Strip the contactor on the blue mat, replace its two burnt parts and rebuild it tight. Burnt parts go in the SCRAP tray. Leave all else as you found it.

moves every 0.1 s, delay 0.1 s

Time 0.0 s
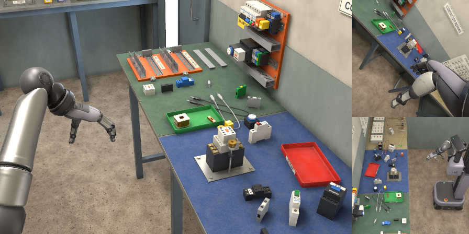C534 R446643437500600500597500525081t513490603i518589604m503590605r489590602e415642370

hold
R500499500
R500496500e500496500
R500492500e500492500
R499487500e500486500
R499482500e500482500
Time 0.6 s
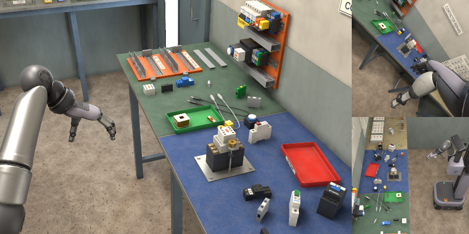C534 R446641437500600500597500526081t513490603i518589604m503590605r489590602e415641370

R500478500e500478500
R500474501e499477502
R500471501e498477505
R500470500e498477506
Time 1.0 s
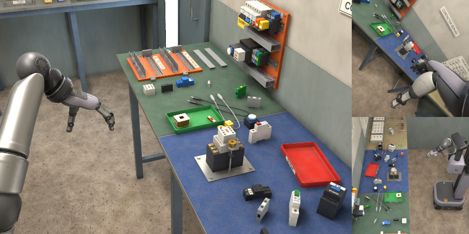C534 R446633437500600500597500526081t513490603i518589604m503590605r489590602e415634370

R500471500e498477504
R500474500e499476501
R500475500e500475500
R500475500e500475500
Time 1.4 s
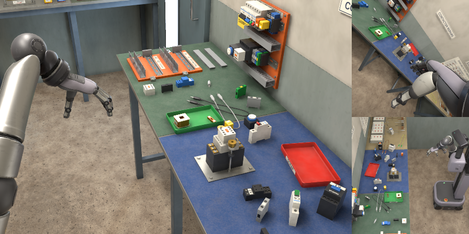C534 R446622437500600500597500526081t513490603i518589604m503590605r489590602e414625372

R500476500e501475499
R500476501e500476500
R499476501e501475499
R499474500e500475500
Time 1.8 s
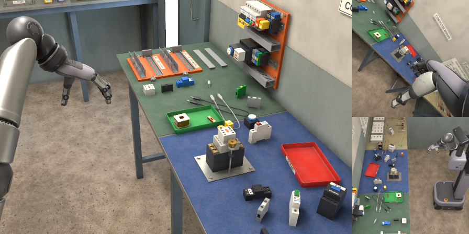C534 R446614438500600500597500525081t513490603i518589604m503590605r489590602e414616372

R500475500e500475499
R500476500e500475499
R500475500e500476501
R500475500e500476501
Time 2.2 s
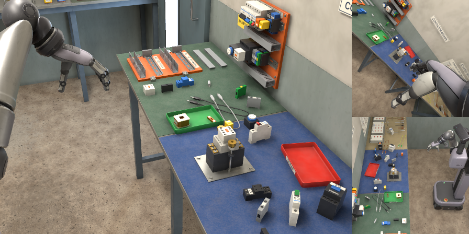C534 R446605438500600500597500526081t513490603i518589604m503590605r489590602e414607372

R500475500e500476500
R500476500e500475499
R500475500e500475500
R500475500e500475500
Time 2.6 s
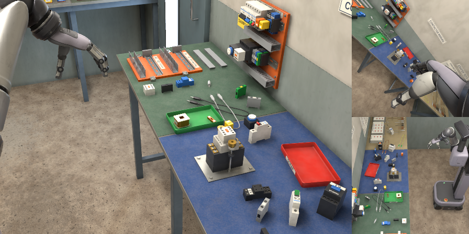C534 R446596437500600500597500526081t513490603i518589604m503590605r489590602e414599372

R499475501e500475501
R499476501e501475499
R500476500e500475499
R500475500e500476500
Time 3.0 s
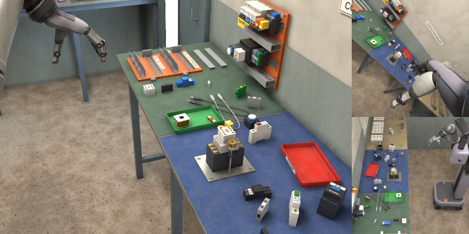C534 R446587438500600500597500525081t513490603i518589604m503590605r489590602e414590372

R500475500e500476500
R500476500e500475499
R500475500e500475500
R500475500e500475500
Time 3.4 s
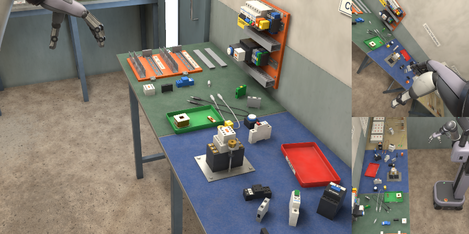C534 R446578438500600500597500526081t513490603i518589604m503590605r489590602e414581372

R499475500e500475500
R499476500e500475500
R500476500e500476500
R500476500e501476499
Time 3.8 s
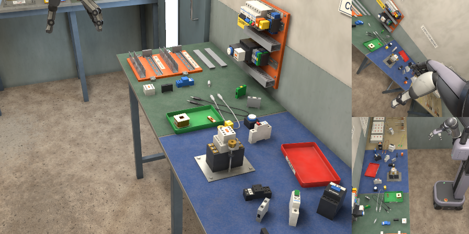C534 R446569437500600500597500525081t513490603i518589604m503590605r489590602e414572372

R500479500e502474496
R500483500e503474493
R500487500e502481494
R500492500e501489498
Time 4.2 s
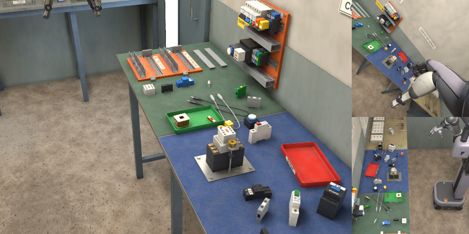C534 R446562438500600500597500526081t513490603i518589604m503590605r489590602e415563370

hold
hold
hold
hold
B504501503
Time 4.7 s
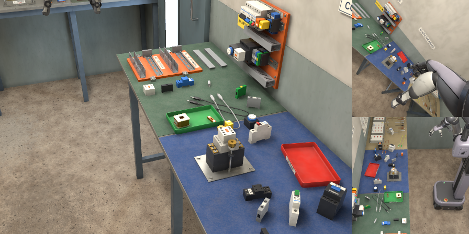C534 R446561438500600500597500525081t513490603i518589604m503590605r489590602e415560370

B513504508
B525508515
R505501504 B535512522
B544515527
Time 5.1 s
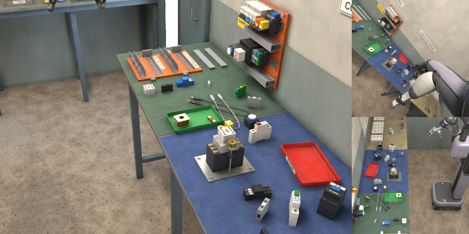C534 R450560443500600500596499529081t513490603i518589604m503590605r489590602e420560374

B551518531
B556520535
B559522538
B560522539
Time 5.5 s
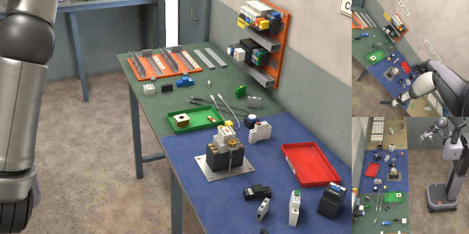C534 R463560466500600500592500538081t513490603i518589604m503590605r489590602e439560392

B560521538
B557520536
B553519533
B546516529
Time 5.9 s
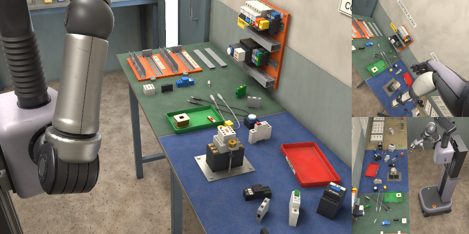C534 R476561493500600500587500549081t513490603i518589604m503590605r489590602e459560416

B538513524
B529510519
B519506512
B508502505
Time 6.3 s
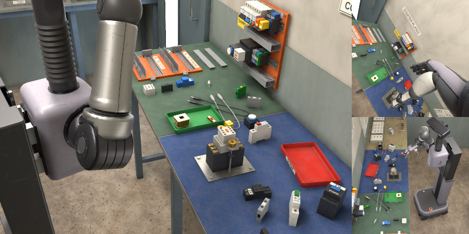C534 R481561510500600500584500554081t513490603i518589604m503590605r489590602e471560434

hold
hold
hold
hold
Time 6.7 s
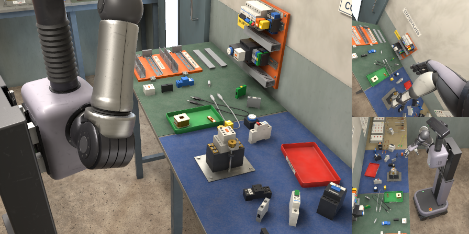C534 R480560509500600500584500555081t513490603i518589604m503590605r489590602e472560436

hold
hold
hold
hold
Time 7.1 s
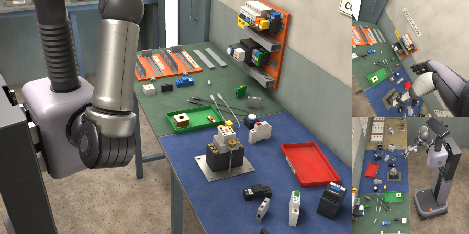C534 R481561510500600500584500555081t513490603i518589604m503590605r489590602e472560436

Rr500499500
Ri501500500m501500500r500485501
Ri502500500r501459492
Rm502500500r502448467
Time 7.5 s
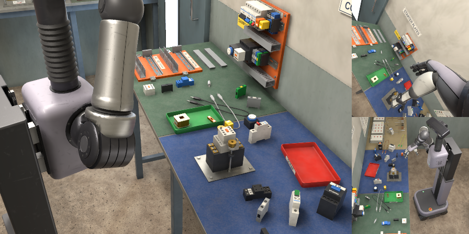C534 R481561510500600500584500555081t513490603i518589604m504590605r490580603e472560436

Rr502463457
Rr502485466
hold
Rr500499494
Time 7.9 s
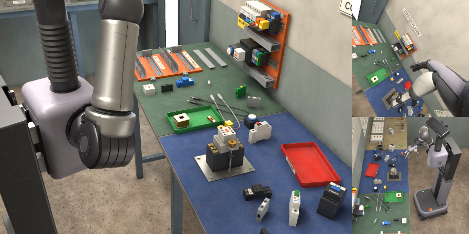C534 R481560510500600500584500555081t513490603i520589604m505590605r492534561e472560436

R501501500t500503501i500495501m500497500r500500496
R507511496500501500500t500511501i500486501m500488500
R515524491500502500500t500511501i500486501m500488500
R525538485500503500500t500513500i500490500m500488500
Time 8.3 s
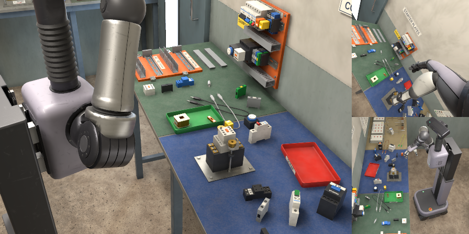C534 R482563510500600500584500554072t513496605i520579606m505582605r492533556e474559435

R531548481500504500500t500505500i500496500m500495500
R533553480500504500500t500505500i500498500m500495500
R533555480500504500500t500510500i500495500m500495500r500500499
R532555480500504500500t500502500i500499500m500498500r500501500
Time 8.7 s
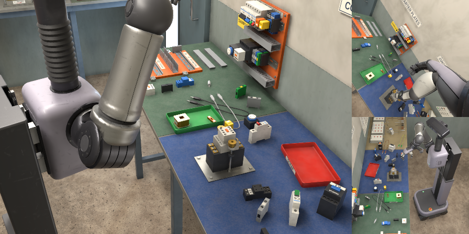C534 R493580503500600500587499550055t513505605i520572606m505573605r492533556e487558422

R532555480500504501500t500512499i500494499m500494499r500500499
R532554480499504500500t500497500i500502500m500501500r500500501e524509475
R533554480499504500500e522510478
R533554480500504500500e521511480
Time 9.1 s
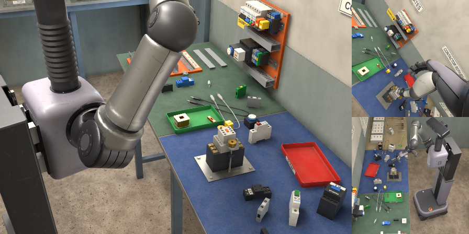C534 R505600496500600500589500546046t513511605i520570605m505570605r492534555e498561411

R532554480500504500500m500501500
R532555480500504500500
R532554481500504500500
R532554481500504500500
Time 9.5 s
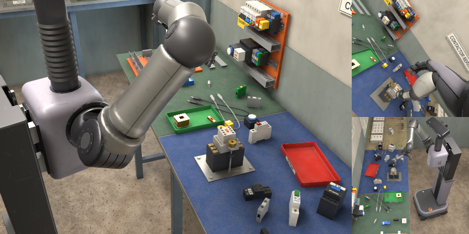C534 R517620488500600500591500541052t513507605i520572606m505572605r492534556e506566404

R533553481500504500500
R533554480499505500500
R532554481499505500500
R529549483500504500500
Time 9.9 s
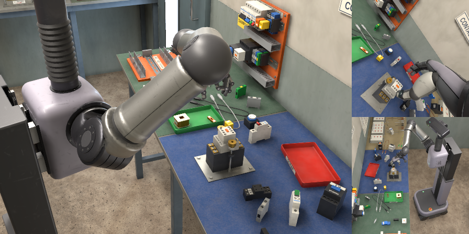C534 R529639481500600500593500536053t513507605i520572606m505572605r492534556e513572400

R524541485500503500500
R515526490
hold
hold
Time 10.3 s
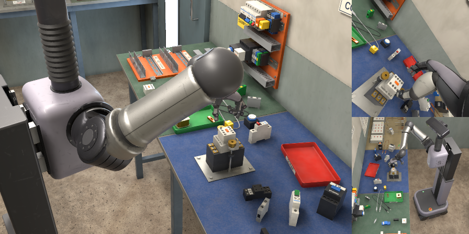C534 R538653476499600500594501533053t513507605i520572606m505572605r492534556e518578399

hold
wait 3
R498498501
hold
hold
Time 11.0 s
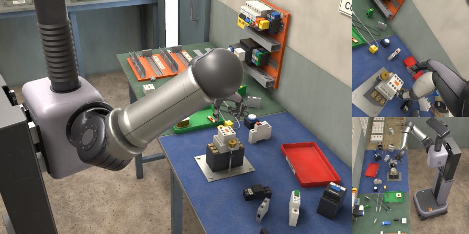C534 R538653476499600500595501533053t513507605i520572606m505572605r492534556e519578399

R499499501
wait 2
R500515501
R502531501500501499500
R502539501
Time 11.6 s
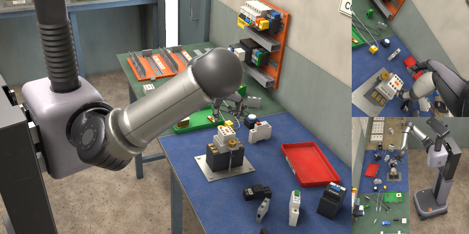C534 R538654476499600500595501533053t513507605i520572606m505572605r492534556e519579399

R501535501
R499522500
hold
R498502500
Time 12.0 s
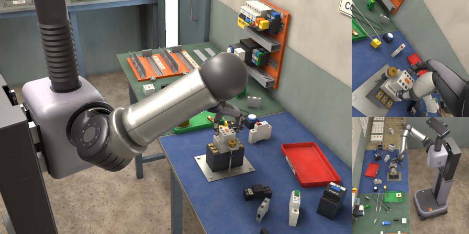C534 R538667476500600500595500532053t513507605i520572606m505572605r492534556e522583404

hold
hold
Rt500504500i500497500m500496500
Ri500496500m500495500
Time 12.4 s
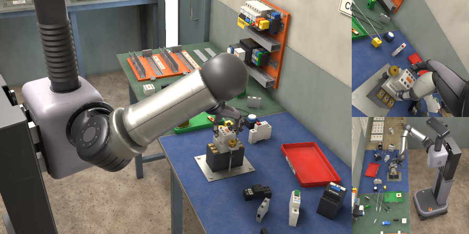C534 R538667476500600500595500532052t513507605i520572606m505572605r492534556e522583405

Rt500504500m500495500
Rt500504500i500496500m500495500
Rt500504500i500495500m500495500
Rt500504500i500495500m500495500
